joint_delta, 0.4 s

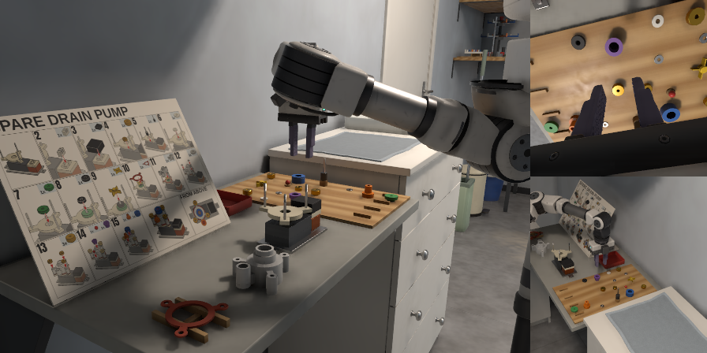R joints -25 108 82 107 70 92 24, 637 -242 131, 0 0 -100, 95 -30 0, 32. Torso joints 613. Base. Camera 419 858 363, 26 -93 -26, -96 -27 1

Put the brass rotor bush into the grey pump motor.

R625463577401556461491500
